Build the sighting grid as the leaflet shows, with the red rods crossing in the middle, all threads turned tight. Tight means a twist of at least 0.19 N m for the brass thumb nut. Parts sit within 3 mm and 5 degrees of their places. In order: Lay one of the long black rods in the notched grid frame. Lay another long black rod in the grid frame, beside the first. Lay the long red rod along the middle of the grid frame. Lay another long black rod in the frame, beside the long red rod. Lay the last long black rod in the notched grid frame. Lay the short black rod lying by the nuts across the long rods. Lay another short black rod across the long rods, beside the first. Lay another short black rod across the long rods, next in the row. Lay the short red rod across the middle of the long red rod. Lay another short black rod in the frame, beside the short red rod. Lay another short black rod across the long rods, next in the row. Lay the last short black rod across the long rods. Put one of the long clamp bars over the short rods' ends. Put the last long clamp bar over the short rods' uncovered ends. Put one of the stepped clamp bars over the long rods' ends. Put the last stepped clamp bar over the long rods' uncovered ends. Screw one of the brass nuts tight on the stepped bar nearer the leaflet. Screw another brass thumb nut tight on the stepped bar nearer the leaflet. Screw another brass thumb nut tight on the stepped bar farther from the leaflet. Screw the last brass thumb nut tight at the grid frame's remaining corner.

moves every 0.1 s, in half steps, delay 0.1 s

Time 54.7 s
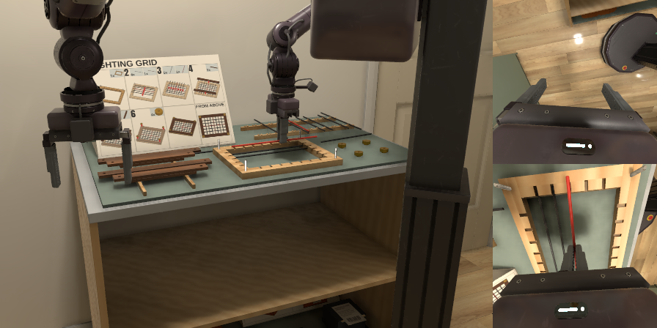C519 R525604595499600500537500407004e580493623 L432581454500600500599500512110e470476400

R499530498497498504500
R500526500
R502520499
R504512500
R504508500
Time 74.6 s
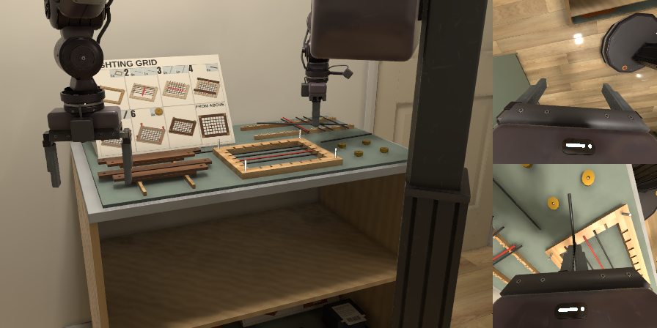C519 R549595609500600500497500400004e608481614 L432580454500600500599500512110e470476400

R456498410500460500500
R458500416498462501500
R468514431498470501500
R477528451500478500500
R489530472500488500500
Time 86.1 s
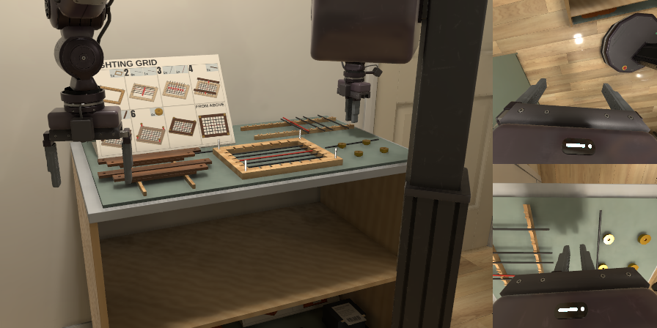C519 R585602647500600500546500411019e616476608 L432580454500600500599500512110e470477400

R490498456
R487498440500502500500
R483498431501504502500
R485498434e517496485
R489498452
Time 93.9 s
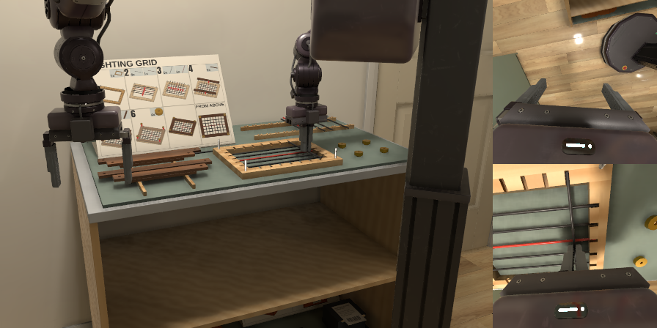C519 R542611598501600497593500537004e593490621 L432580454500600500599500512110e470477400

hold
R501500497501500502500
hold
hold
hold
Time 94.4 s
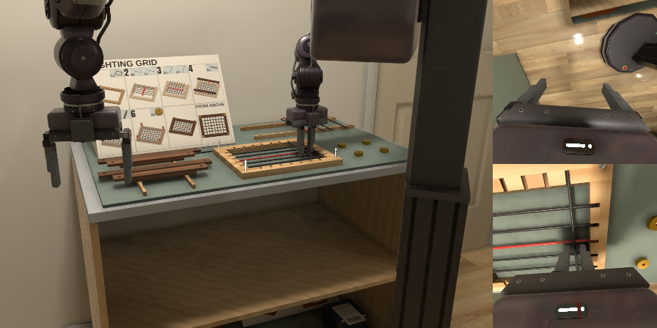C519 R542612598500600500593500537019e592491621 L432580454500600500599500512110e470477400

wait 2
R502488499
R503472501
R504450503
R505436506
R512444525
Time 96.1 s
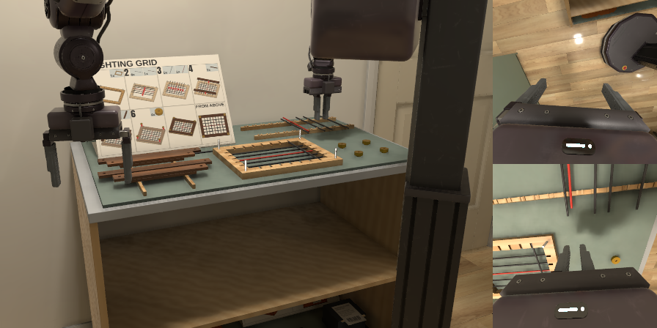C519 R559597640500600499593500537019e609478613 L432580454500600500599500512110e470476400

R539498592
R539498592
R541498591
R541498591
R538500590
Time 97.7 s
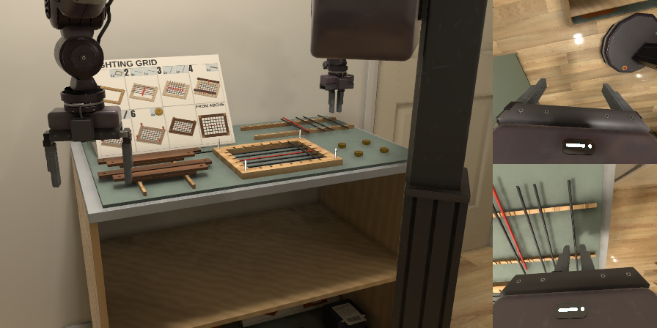C519 R578603685500600499593500537019e590491621 L432580454500600500599500512110e470476400

R500496496
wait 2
R501498497
hold
R501500497
R503508496
R503518496
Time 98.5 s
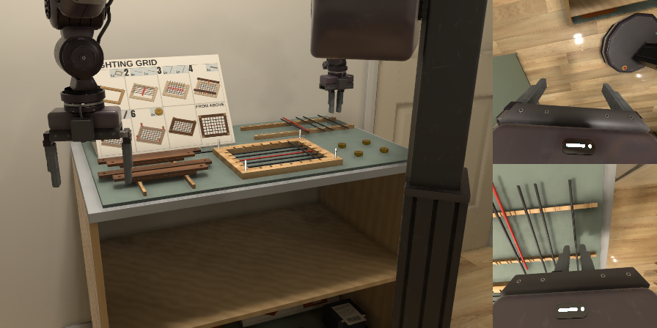C519 R578603684500600500593500537019e590491621 L432580454500600500599500512110e470476400

R503532496
R502540499
R502534499
R501522497
R503508496
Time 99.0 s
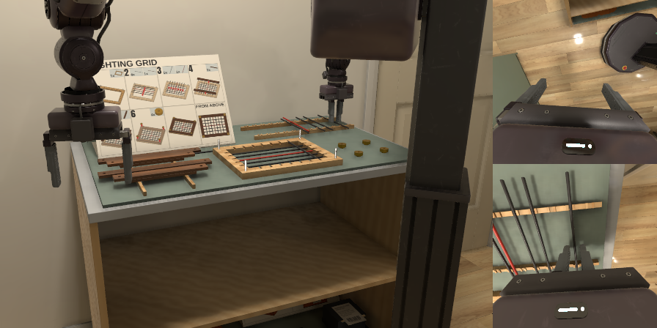C519 R578612684500600499593500537019e586497622 L432580454500600500599500512110e470476400

hold
hold
R499498498502500499481
hold
hold
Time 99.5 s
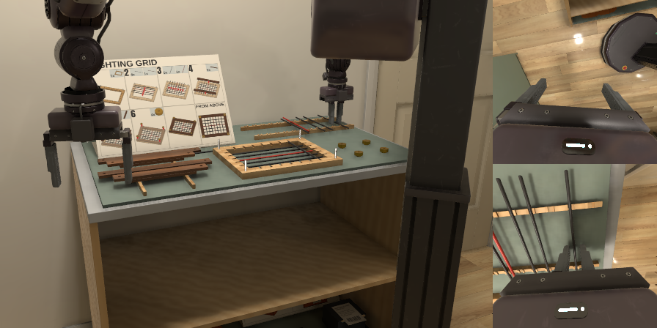C519 R578613684500600500593500537019e586498622 L433580454500600500599500512110e470476400

hold
hold
hold
hold
hold
R503486496
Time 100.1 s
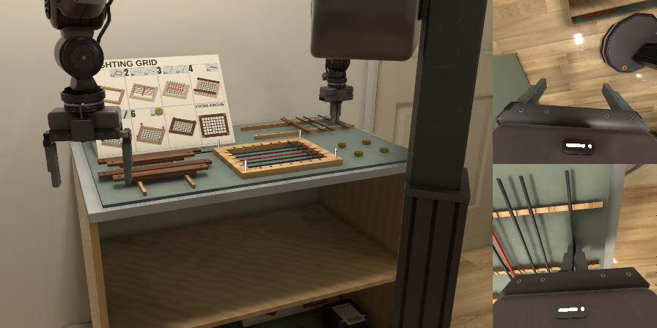C519 R578613684500600500593500537004e586498622 L432580454500600500599500512110e470476400

R503470496
R501448497
R499432494
R492434479
R484448461
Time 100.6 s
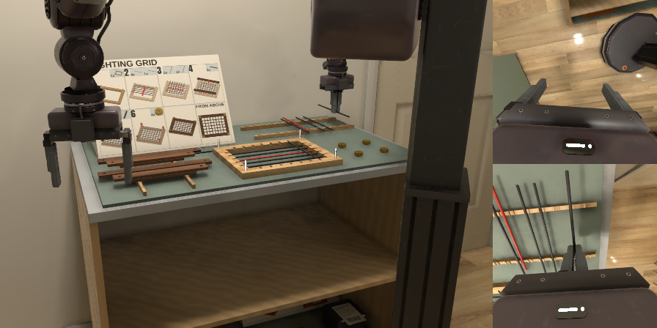C519 R578601684501600501593499537004e591491621 L432580454500600500599500512110e470476400

R473470438
R464488418e542476482
R459498409e538482482
R456498406e528484485
R458498405498500501500e521486488
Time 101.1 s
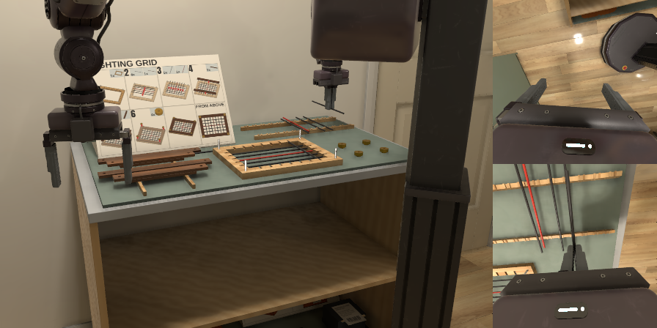C519 R569596664501600501593499537004e604481616 L432580454500600500599500512110e470477400

R458500405e514490491
R457498408e513496494
R458498407
R456498406
R458502405
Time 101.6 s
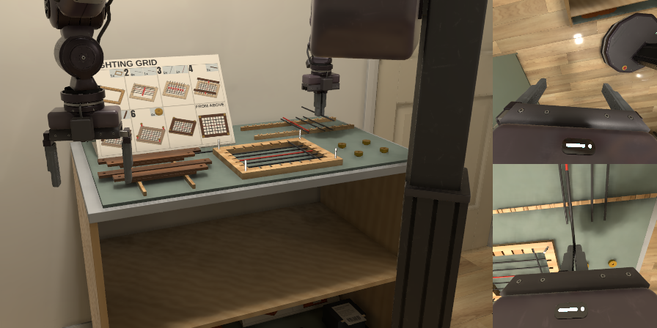C519 R557596639500600500593500537004e608479614 L433580454500600500599500512110e470476400

R457500408
R458498407
R458498407
R457498408
R457498410
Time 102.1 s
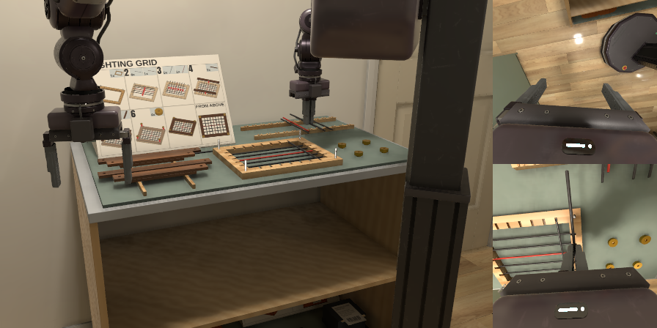C519 R545596614500600500593500537004e605480616 L432580454500600500599500512110e470476400

R462502414
R469516429
R478528448
R489528472
R498524490
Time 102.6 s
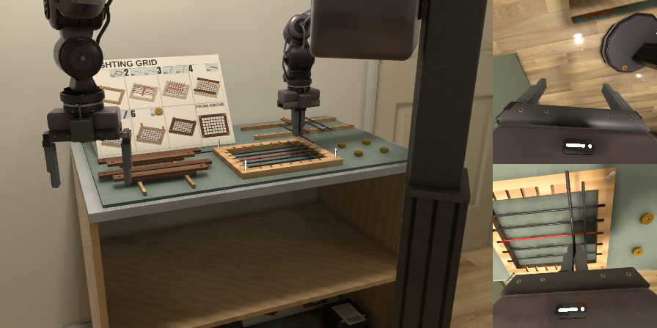C519 R536600595500600500593500538004e593488621 L432581453500600500599500512110e470476400

R503514496
R502506499
hold
hold
hold
hold
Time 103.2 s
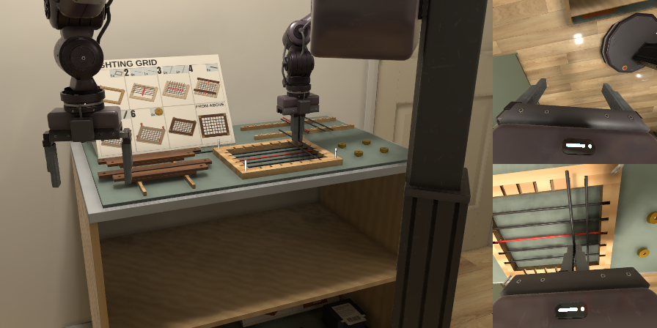C519 R535603595500600500593500537004e590490621 L432580454500600500599500512110e470476400

hold
R503500501
hold
hold
R502498499
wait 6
R502508499
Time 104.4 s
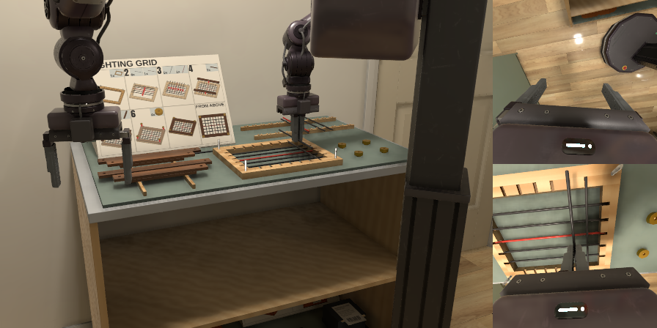C519 R535603595500600500593500537004e591490621 L432580454500600500599500512110e470476400

R502520499497500499500
R503528496
R502530495497500499500
R501526497497500499500
R502518499
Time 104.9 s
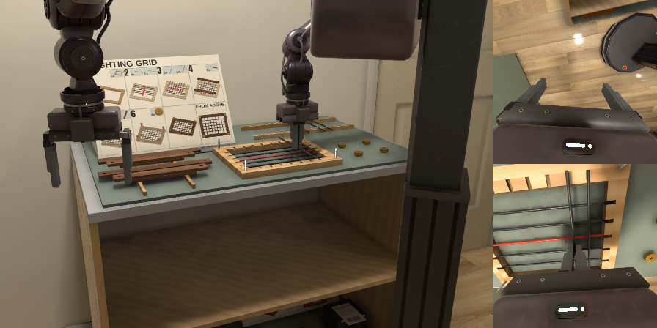C519 R535609595501600498593500537004e588492622 L432580454500600500599500512110e470476400

R503512501
R501508502
R500508500504500503500
R500508500506500504515
R502504499
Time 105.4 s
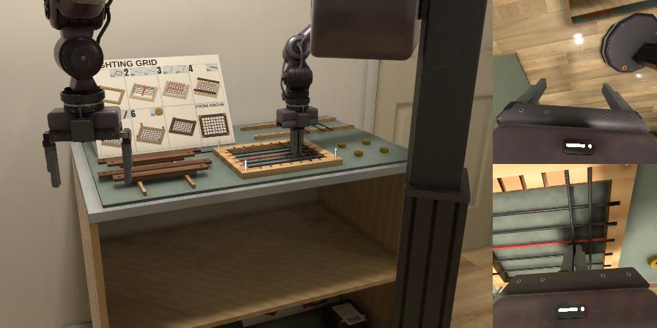C519 R535613595500600499593500537004e586494622 L432580454500600500599500512110e470476400

hold
hold
hold
hold
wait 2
R502486499
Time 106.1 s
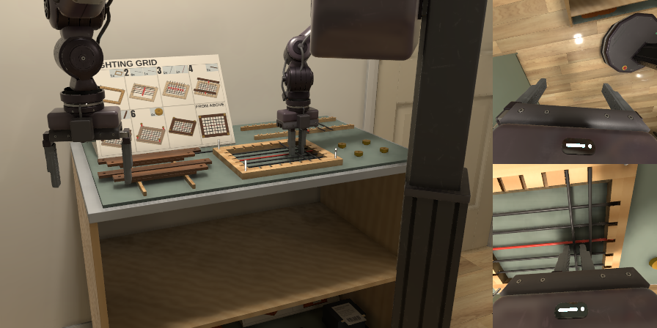C519 R535613595500600500593500538019e586494622 L432580454500600500599500512110e470476400

R502472499
R501450502
R503434507
R510440526
R516458548
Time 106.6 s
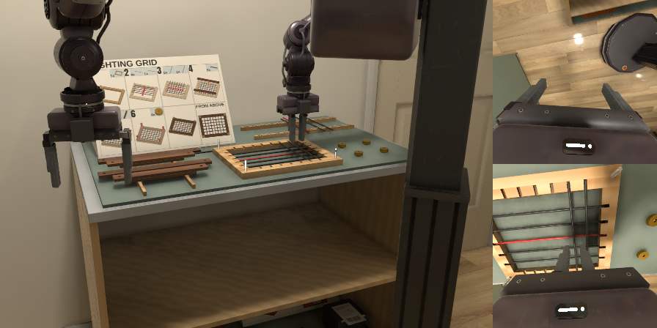C519 R536601596500600500593500538019e591489621 L432581454500600500599500512110e470476400

R523478573e538480487
R527494591e536484487
R531500598e526488490
R529498599e516490492
R529500599e507496497
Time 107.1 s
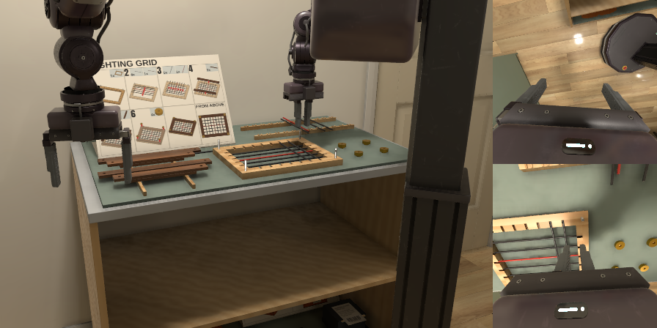C519 R542597619500600500593500538019e601483618 L432580454500600500599500512110e470477400

R530500596
R530498596
R531498598
R529498599
R528498597
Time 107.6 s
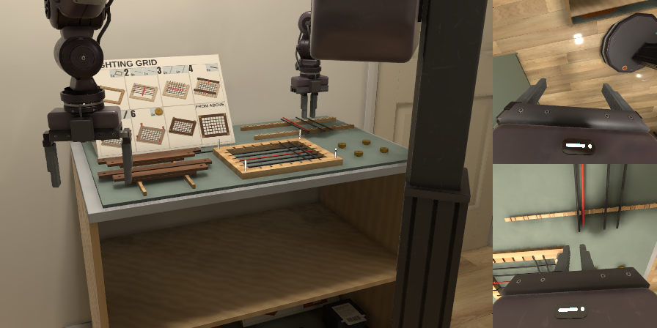C519 R550597647500600500593500538019e602482617 L432580454500600500599500512110e470477400

R528498597
R528498597
R530498596
R528500593
R524506579
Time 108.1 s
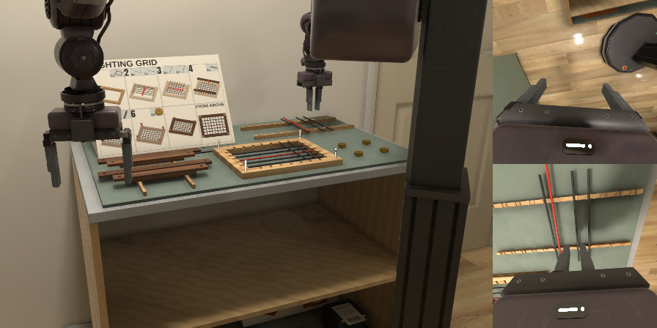C519 R558598674500600499593500538019e594487620 L432580454500600500599500512110e470477400

R520512561
R513516536
R508518512
R504512500
R502504499
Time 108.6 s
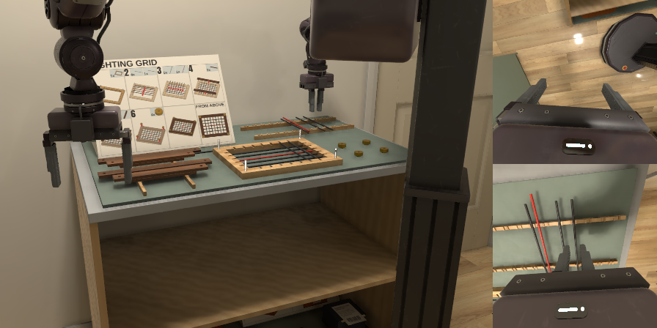C519 R561602685500600499593500538019e582496623 L432580454500600500599500512110e470477400

R502500499
hold
hold
hold
hold
hold
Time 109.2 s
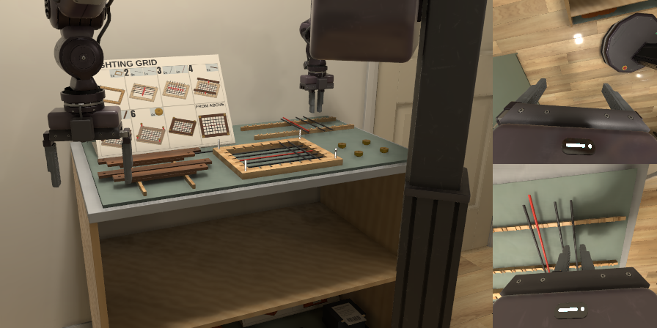C519 R561603686500600500593500538019e582497623 L432580454500600500599500512110e470477400

hold
R502496495
hold
R502496495
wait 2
R501508497
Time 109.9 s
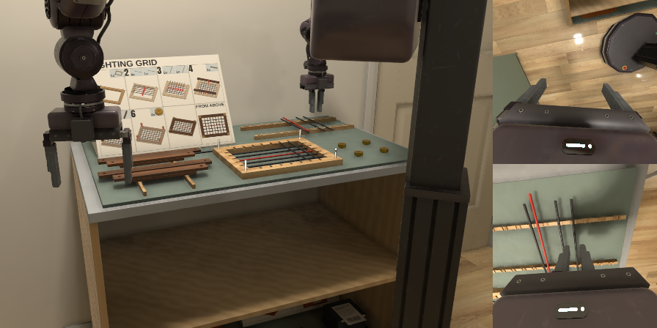C519 R561602685500600500593500538019e582496623 L432580454500600500599500512110e470477400

R501520497
R503532496e476516500
R501538497
R499532498
R503524496
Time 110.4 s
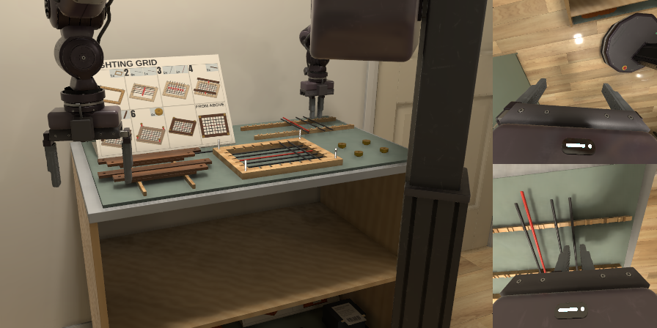C519 R561609685500600500593500538019e578500623 L432580454500600500599500512110e470476400

R504510498
hold
hold
R501496497500500500481
hold
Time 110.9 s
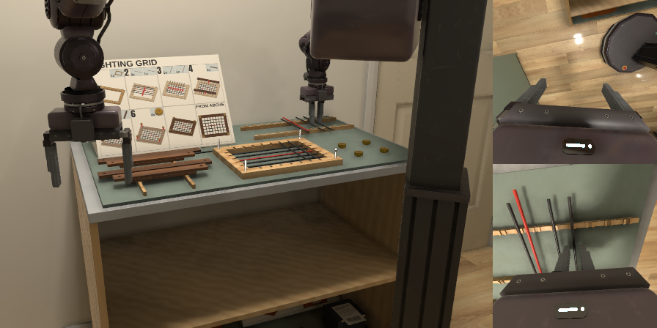C519 R561613685500600500593500538019e576502622 L433580454500600500599500512110e470476400

hold
hold
hold
hold
hold
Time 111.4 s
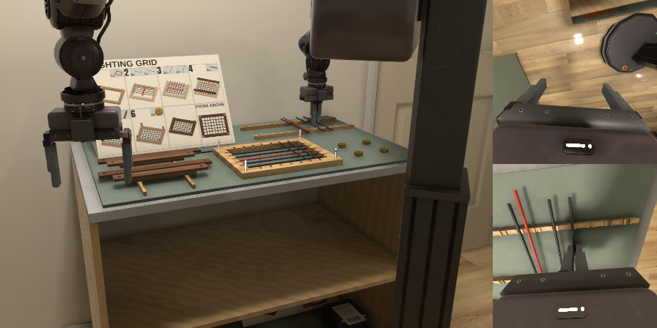C519 R561613685500600500593500538004e576502622 L432580454500600500599500512110e470476400

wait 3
R503486496
R503470496
R500444496
R498428490
R493434475
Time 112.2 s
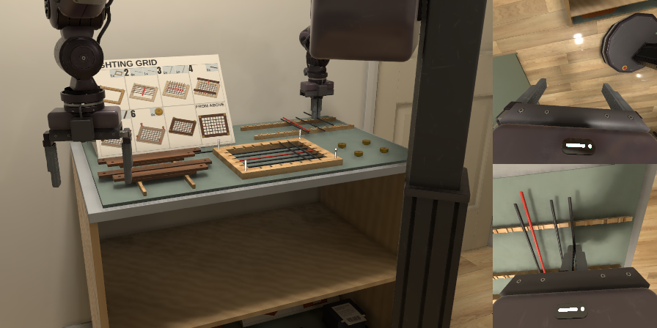C519 R561606685500600500593500537004e580498623 L432580454500600500599500512110e470476400

R485450454
R474472430
R465490411
R460498402
R460498402
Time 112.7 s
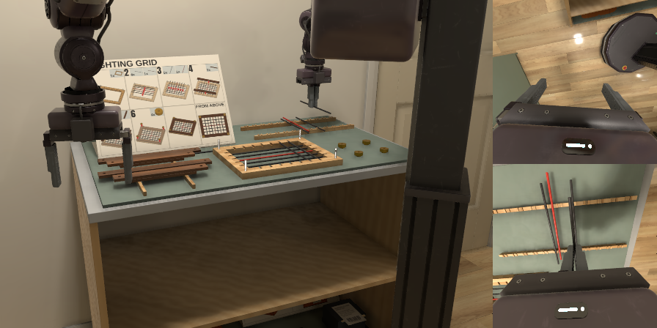C519 R555595671500600500593500537004e594487620 L433580454500600500599500512110e470476400

R459498400
R459498400
R461500399
R462500401
R460498402
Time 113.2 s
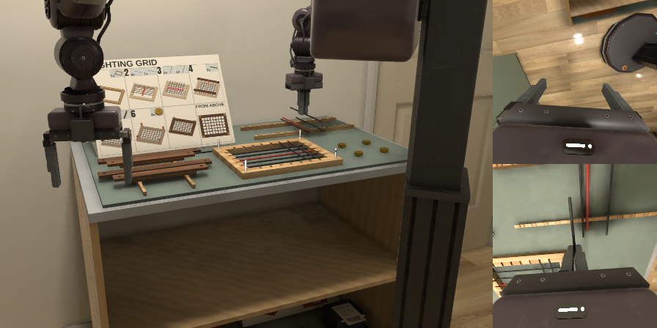C519 R544596644500600500593500537004e600483618 L432580454500600500599500512110e470476400

R460498402
R460498402
R460498402
R463500402
R465502406
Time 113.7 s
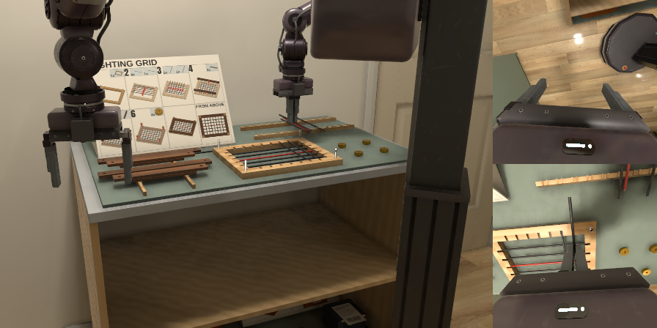C519 R533595618500600500593500537004e596486620 L432580454500600500599500512110e470476400

R471514423
R478526444
R489530468
R497524488e480510505
R501514497e488502503
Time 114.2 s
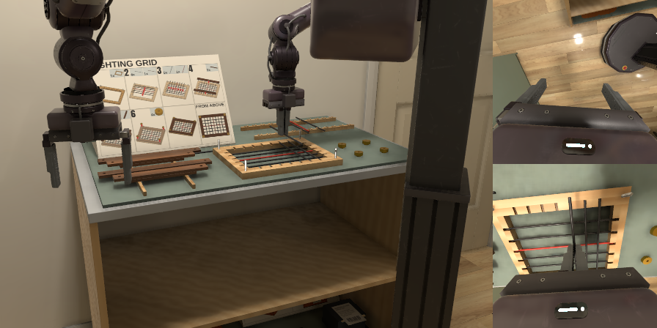C519 R525600600500600500593500538004e586493622 L432581453500600500599500512110e470476400

R502506499e492502502
hold
hold
hold
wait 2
R501500502
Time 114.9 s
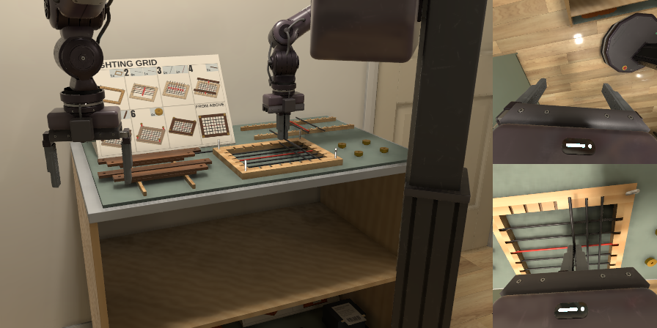C519 R526603599500600500593500538004e584493623 L432580454500600500599500512110e470477400

hold
hold
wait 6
R503508496
R505520496
R504528494497500499500
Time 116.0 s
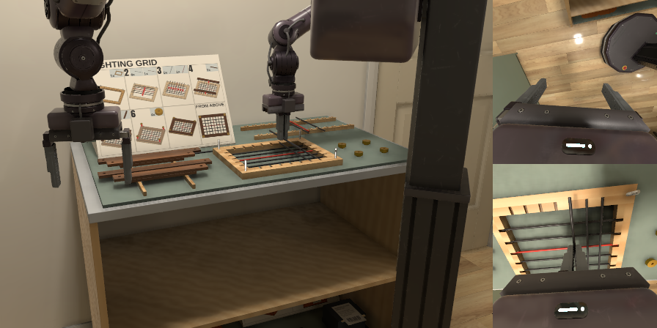C519 R525603600500600500593500538004e584494623 L432580454500600500599500512110e470477400

R504530494495500498500
R502526495
R502520499
R501512502
R501506502
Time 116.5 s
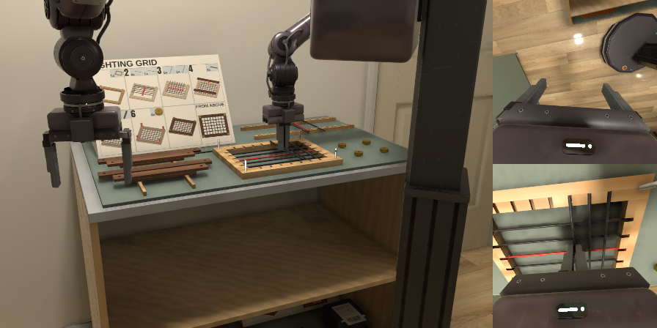C519 R526611599501600497593500538004e581497623 L432581454500600500599500512110e470477400

R500506500503500501500
R502506499505500502515
R502504499505500502500
hold
hold
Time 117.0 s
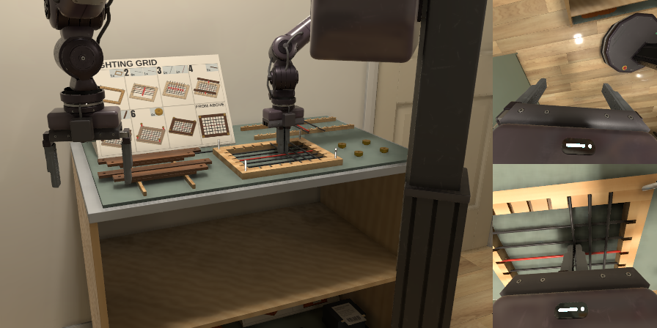C519 R526613599500600500593500538004e580498623 L432580454500600500599500512110e470477400

hold
hold
hold
hold
R502486499
R502470499
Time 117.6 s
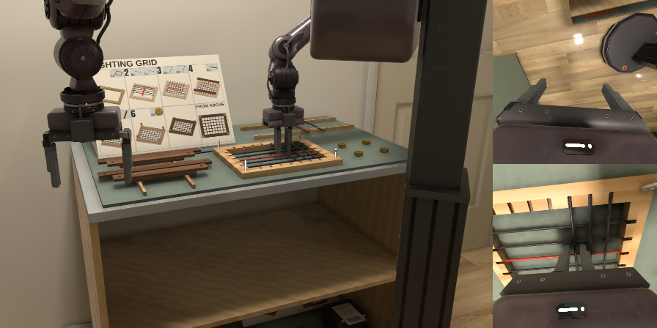C519 R526613599500600500593500538019e580498623 L432581454500600500599500512110e470477400

R504448503
R504434509499500503500
R506442532498500505500
R513462556495500509500
R517482578494500511500
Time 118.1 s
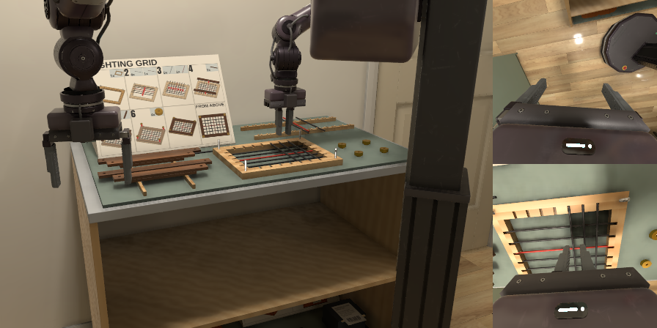C519 R526599604497600499593503538019e588491622 L432581453500600500599500512110e470477400

R518496595494500516500
R519500602494500516500
R519498602494502516500
R519496602492502517500
R521498601494500516500
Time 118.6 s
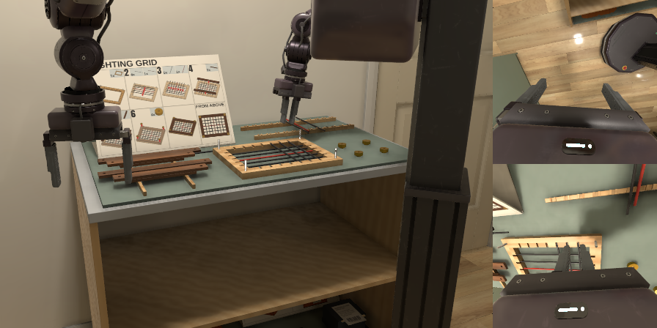C519 R531598630483598493591518536019e600484618 L432580454500600500599500512110e470477400

R521498601495500518500
R520498599495502518500
R520498599494502516500
R520496599494502516500
R518496600494502516500
